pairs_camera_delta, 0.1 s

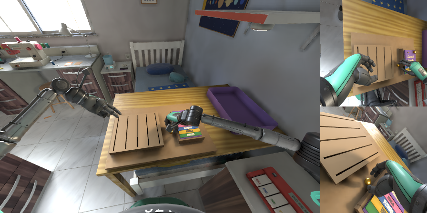R 64 122 598, 1 73 69, -53 -58 62, 32, tips 15 23 124, 24 70 125, 7 70 125, -10 40 66, -22 39 59. L -206 35 502, 82 57 5, 12 -7 -99, 21, tips 11 -37 124, 21 -80 125, 4 -67 125, -10 -40 66, -22 -39 59. Base. Head -2 41. Camera 558, 0 -73 -69

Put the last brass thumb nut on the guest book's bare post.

R: position x=+0 y=+11 z=+11 grip=-1 thumb thumb_x=+0 thumb_y=+0 thumb_z=+0 index index_x=+0 index_y=+0 index_z=+0 middle middle_x=+0 middle_y=+0 middle_z=+0 ring ring_x=+0 ring_y=+0 ring_z=+0 little little_x=+0 little_y=+0 little_z=-1 | L: position x=+0 y=+0 z=+0 thumb thumb_x=+0 thumb_y=+0 thumb_z=+0 index index_x=-1 index_y=+0 index_z=+0 middle middle_x=+0 middle_y=+0 middle_z=+0 ring ring_x=+0 ring_y=+0 ring_z=+0 little little_x=+0 little_y=+0 little_z=+1 | base forward=+0 left=+0 turn_left=+0.0
